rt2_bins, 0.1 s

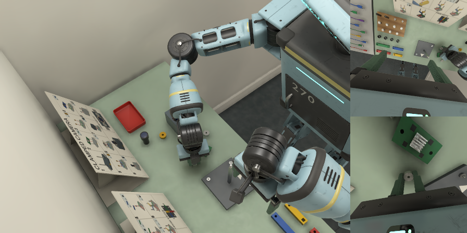R 456 -191 29, 0 1 -100, -91 42 0, 24. L 486 116 405, 0 0 -100, 0 -100 0, 110. Base. Camera 761 294 1208, -26 -50 -83, -81 58 -9

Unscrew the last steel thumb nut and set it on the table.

0 128 128 125 128 128 128 228 128 128 128 128 128 128 0 128 128 128
